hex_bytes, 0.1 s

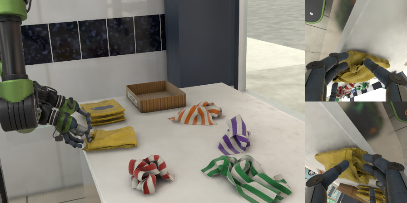R -304 604 1418, 49 81 33, -86 40 31, 26, tips 0 -23 145, 12 21 147, -12 20 146. L -322 604 1547, 56 81 -20, 68 -31 66, 30, tips 0 24 146, 12 -23 147, -12 -23 147. Base. Camera 644, -2 30 95, 100 5 0

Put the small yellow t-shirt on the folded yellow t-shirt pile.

7EA7B176F7C48068A0C448008008008008008008008008007E883276984D7F7753C2E800800800800800800800800800800800800
